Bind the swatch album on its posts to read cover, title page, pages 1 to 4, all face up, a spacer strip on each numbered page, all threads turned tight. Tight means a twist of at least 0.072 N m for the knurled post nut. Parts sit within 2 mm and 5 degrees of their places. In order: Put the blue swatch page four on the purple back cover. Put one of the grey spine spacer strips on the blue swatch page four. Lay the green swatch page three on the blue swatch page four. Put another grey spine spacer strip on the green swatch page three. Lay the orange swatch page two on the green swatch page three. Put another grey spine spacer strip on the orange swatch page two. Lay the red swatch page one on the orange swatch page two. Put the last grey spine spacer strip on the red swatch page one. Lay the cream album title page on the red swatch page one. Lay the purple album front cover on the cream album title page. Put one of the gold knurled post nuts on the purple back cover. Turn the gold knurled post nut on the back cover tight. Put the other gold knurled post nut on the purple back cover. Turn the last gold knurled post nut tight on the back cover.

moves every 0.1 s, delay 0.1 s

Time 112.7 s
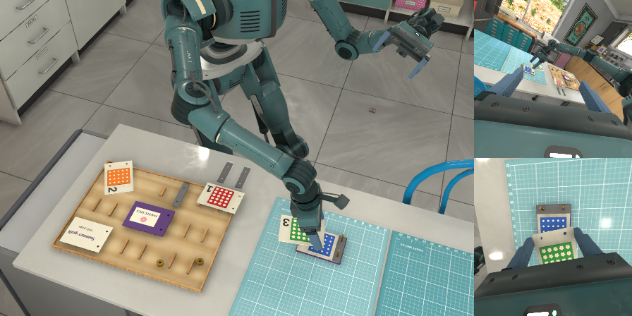C547 R555766438532595496483501402079e474695478 L604708536440507421423468556110e595753619

R520503494499512500500
R512502496499508500500
R507501498500504500500
hold
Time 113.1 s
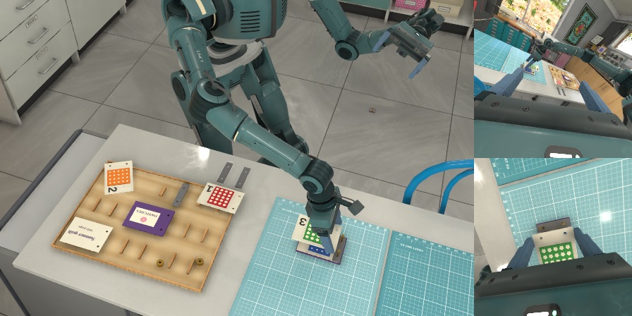C547 R563767436531595490467501406079e484696480 L604708536440507421423468556110e595753619

hold
hold
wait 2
R505501498
R509501496500500499500
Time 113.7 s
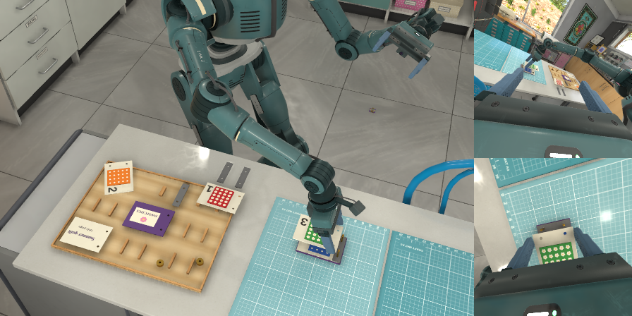C547 R563767436531595490467501406079e485696481 L604708536440507421423468556110e595753619

R509502497
R505501497
R502503499
R501504500
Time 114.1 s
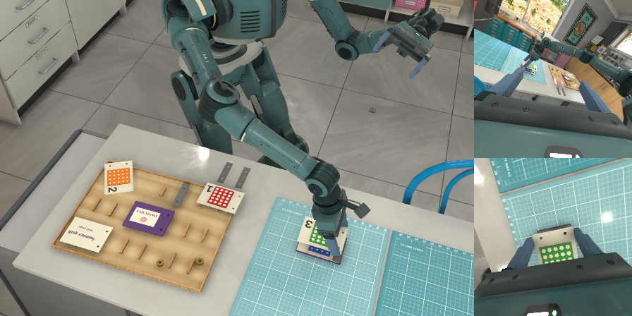C547 R566768434532594490467501406079e489698482 L604708536440507421423468556110e595753619

R501506500
R500506500
R500506500
R500504500
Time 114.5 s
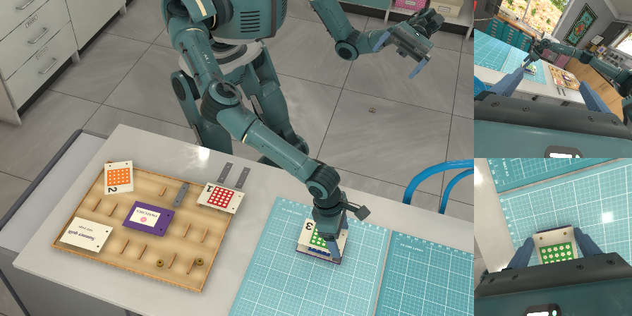C547 R567770434532594490467501406079e490699483 L604708536440507421423468556110e595753619

R500502500
hold
hold
hold
